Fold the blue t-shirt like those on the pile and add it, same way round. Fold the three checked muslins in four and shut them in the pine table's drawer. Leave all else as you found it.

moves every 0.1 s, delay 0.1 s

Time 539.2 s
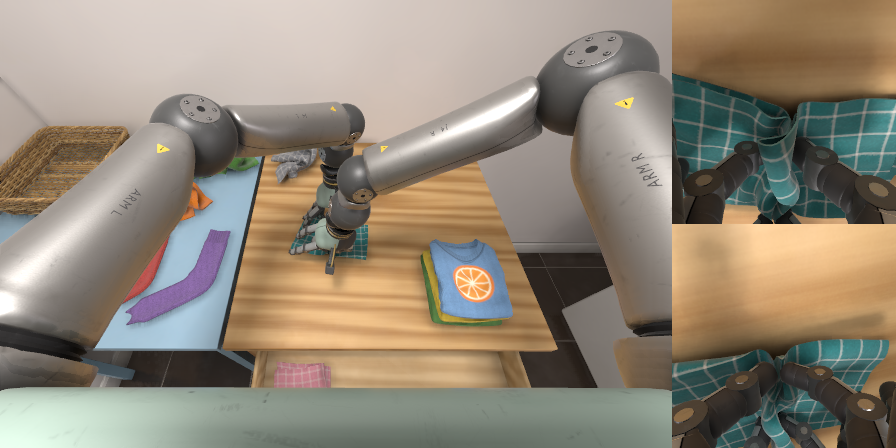C555 R496652343481596521402479505001t500486643i523588641m500505644r477578645e569538324 L500655363498598483599500487002t500512645i523415643m500493647r477422645e457554325 E500554

R499490499500499499500 L499490499
R500491499500500499500 L499491498499499500500
R500491499500501499500 L499491498
R499491499500501499500 L500490499e503493499
R499491499 L499490499e502491500
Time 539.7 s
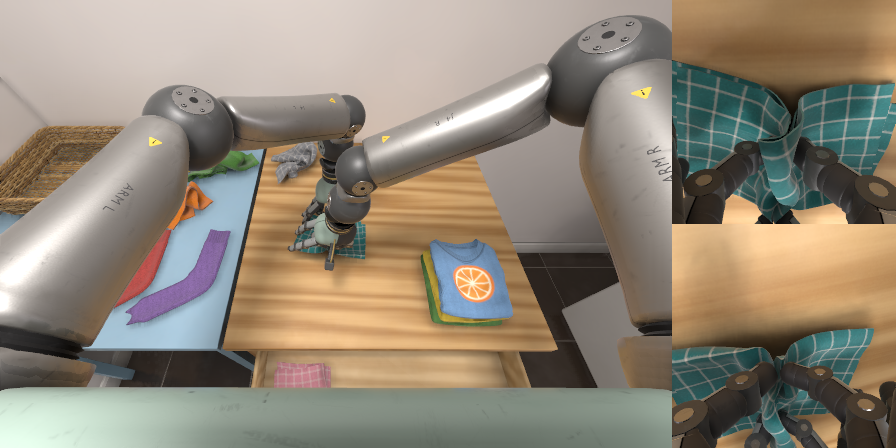C555 R496647343482596520402480505001t500486643i523588641m500505644r477578645e570534324 L500651363498598482599500488002t500512645i523415643m500493647r477422645e456551325 E500554

R500490499501500498500 L499491499e503492500
R500490500501501498500 L499491499
R499491499500501499500 L499491498
R500492500500501499500 L498492498499500500500
R500494500 L499494499
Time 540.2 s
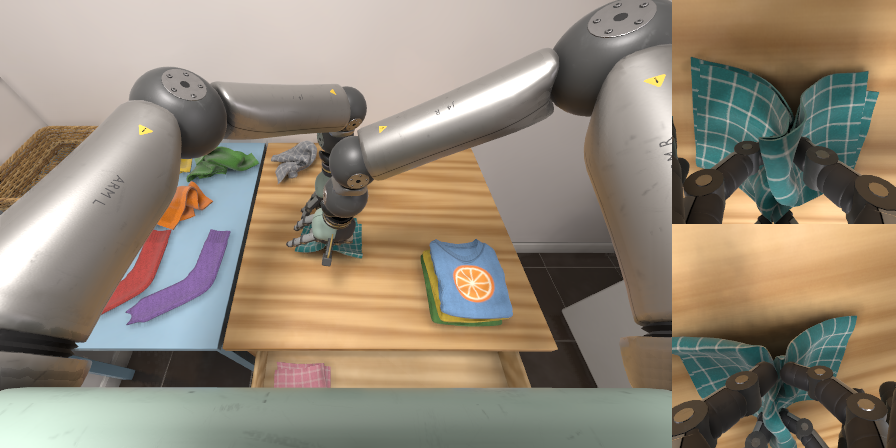C555 R496643343484596521402483506001t500486643i523588641m500505644r477578645e568531323 L500646363498598482599500488002t500512645i523415643m500493647r477422645e456546325 E500554

hold
hold
L499500498
Lt500492497i500498499m500504498r500502501
Lr500503501
Lr500506502
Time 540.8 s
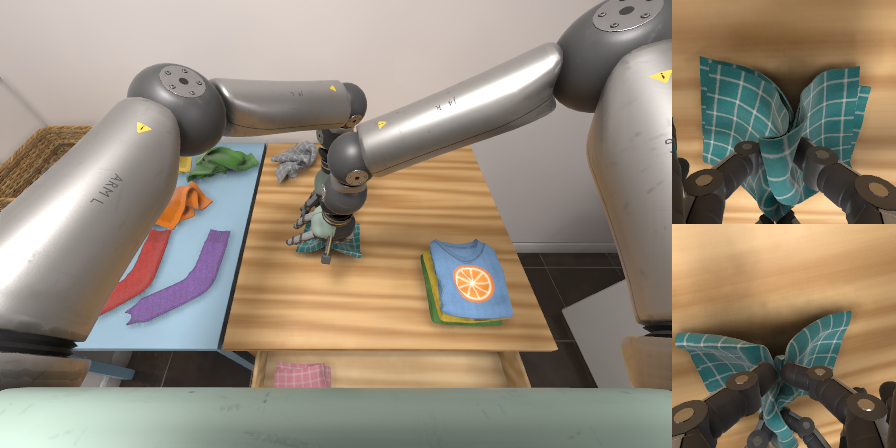C555 R496641343485597521402483507001t500486643i523588641m500505644r477578645e568530323 L500645363498598481599500488002t500512645i523415643m500493647r477423645e456545325 E500554

Lt500492497i500506503r500506502
Lt500492497i500506503r500506502
Lt500492497i500506503r500506502
Lt500492497i500506503m500506498r500506502
Li500506503m500506498r500506502
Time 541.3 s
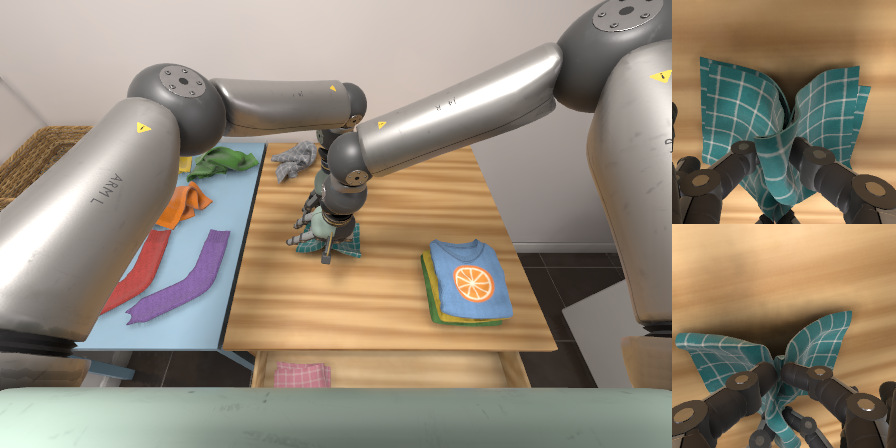C555 R496641343485597521402483507001t500486643i523588641m500505644r477578645e568530323 L500645363498598481599500488002t500510644i523420645m500491647r477431648e456545325 E500554

Li500506503r500506502
Li500506503m500506498r500506502
Li500506502r500506501
Lm500506498r500506501
Lt500493497i500502501r500506501
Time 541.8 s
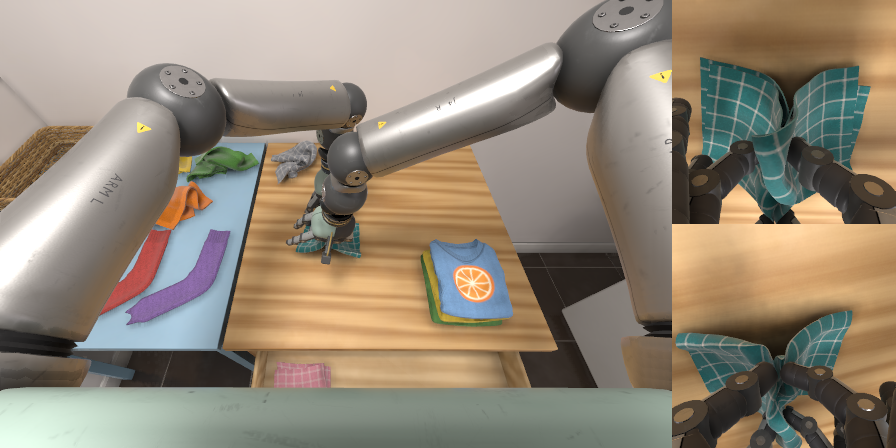C555 R496641343485597521402483507001t500486643i523588641m500505644r477578645e568530323 L500645363498598481599500488002t500509644i523429649m500490647r477439651e456545325 E500554

Rt500503501i500502499m500495498 Li500504501r500506501
Rt500506499 Li500504501m500506498r500506501
Rr500494503 Li500501500r500506501
Rt500507498i500494503 Li500502500r500506501
Rt500507498i500494503r500494502 Li500503501m500506498
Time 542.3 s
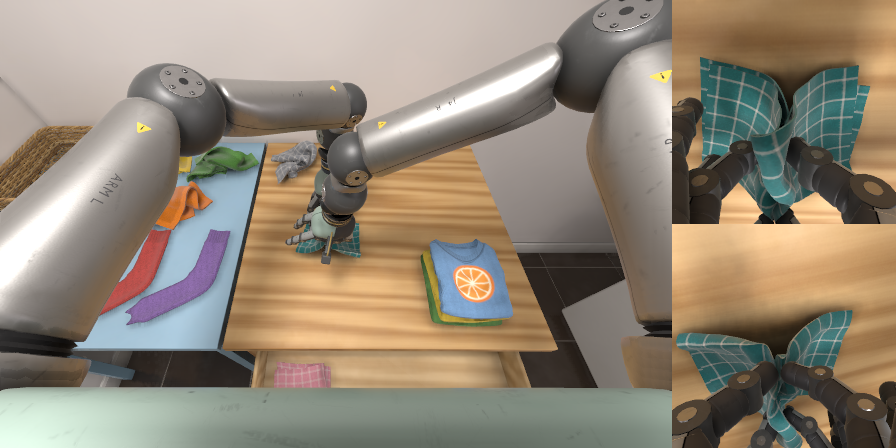C555 R496641343485597521402483507001t500487644i523589640m500505644r477578645e568530323 L500645363498598481599500488001t500508644i523435651m500489648r477447652e456545325 E500554

Rt500508498i500494503r500494502 Lr500503500
Rt500508497i500494503r500494502 Li500504501r500502500
Rt500508497i500494503m500495498r500494502 Li500502500r500502500
Rt500508497i500494503r500494502 Lr500502500
Ri500494503r500494502 Li500502500
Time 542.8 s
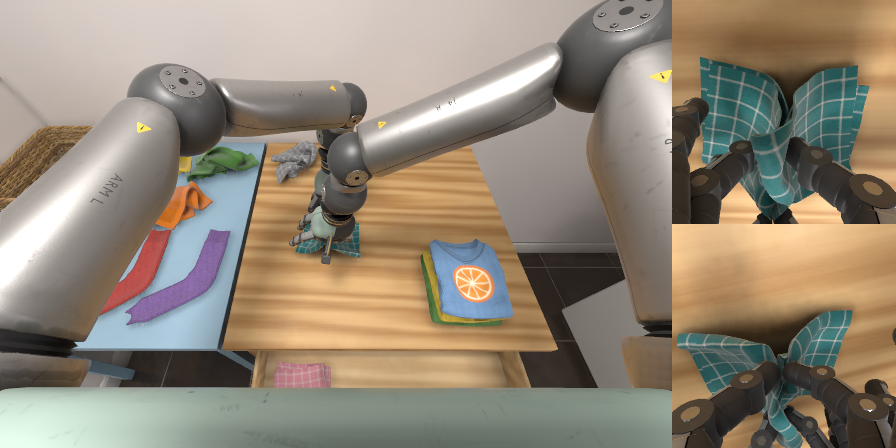C555 R496641343485597521402483507001t500489645i523580645m500507645r477568649e568530323 L500645363498598481599500488001t500508644i523439652m500489648r477452652e456545325 E500554

Rt500508497i500494503r500494502 Li500503501
Rt500508497i500494502m500495498r500494502 Li500503501r500501500
Rt500508497i500494502r500494501 Li500503500
R499497499t500508497i500494502 L500497499i500501500
R499487499i500494502 L500487499i500501500
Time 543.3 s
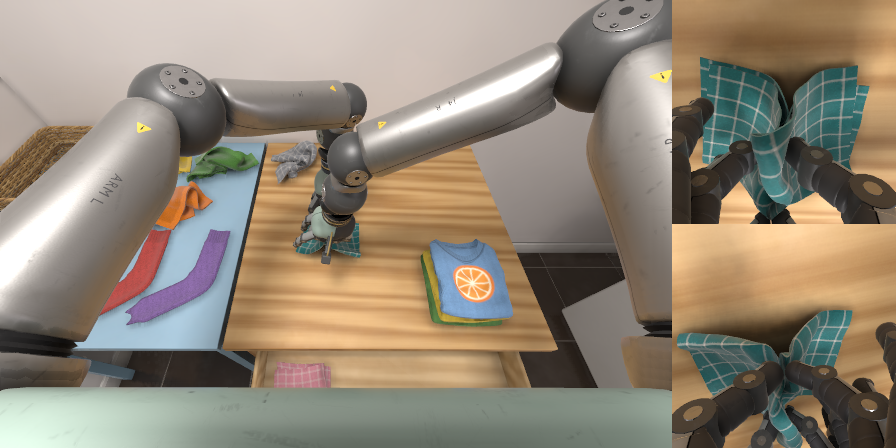C555 R496641343485597521402483507000t500491644i523571649m500509646r477559652e568530323 L500645363498598481599500488001t500508644i523442653m500489648r477454652e456545325 E500554

R500477498500501499500i500494502m500494498r500497500e501484496 L499476499500501500500i500502500r500501500
R501472498500502499500t500507497i500494502m500494498r500497500e501480494 L499471498i500502500e500478498
R499471498500502499500i500494502r500497500 L499472498500501500500i500502500m500506498e501478497
R500472499i500494502m500494498r500497500 L499473499i500502500e503479496
R501475500500500499500r500497500 L499475499499499500500i500502500e504481496
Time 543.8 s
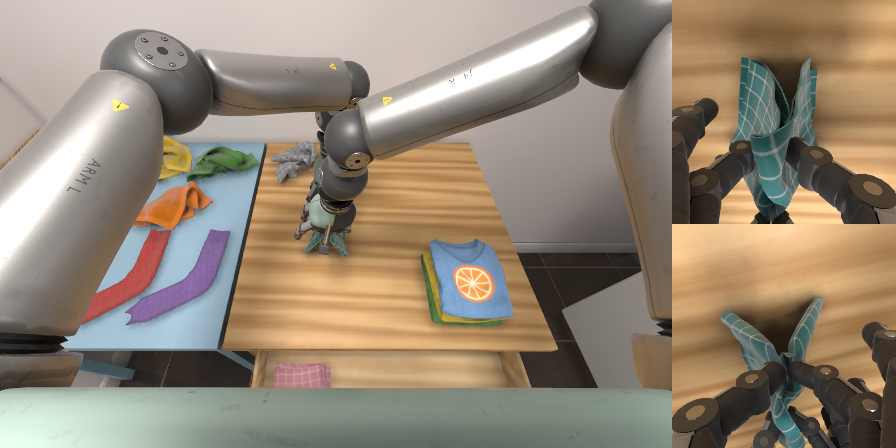C555 R496630343486597522402484509000t500492644i523563651m500510646r477554652e569521320 L500633364497598481599500487001t500508644i523445653m500489648r477455652e455536324 E500554

R502483500500496497500m500494498r500497500 L498482500499494499500i500502500e498489498
R503491500500491496500i500499500r500497500 L496491501499490498500i500502500
R503495501500489496500m500494498r500497500 L494495501499488498500i500502500
R504496501500489495500r500497500 L494495500500487499500i500502500
R504496500501489495500i500499500r500497500 L495496499500487499500i500502500
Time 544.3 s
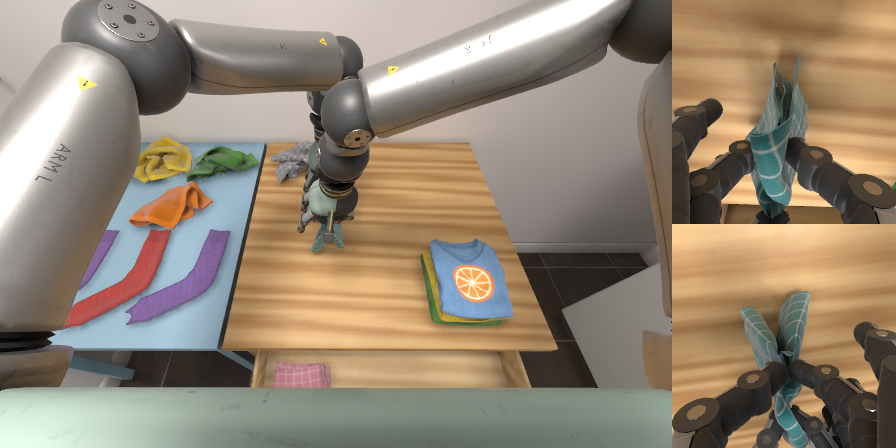C555 R498622343489597520401489498000t500494643i523558653m500511647r477550652e569515318 L498625364502598480600498499001t500508644i523448653m500489648r477455652e451531323 E500554

R504496501501488496500m500494498 L495497499500487498500i500502500
R505498501501489496500i500499500r500498500 L495498499500488498500i500502500e485498500
R505499502501489496500i500499500r500498500 L495499499500488498500i500502500e486499500
R504499501501488496500i500499500 L496499499501487498500i500502500e484501500
R504500501501489497500i500499500m500494498 L496500499501487498500m500506498e482504500
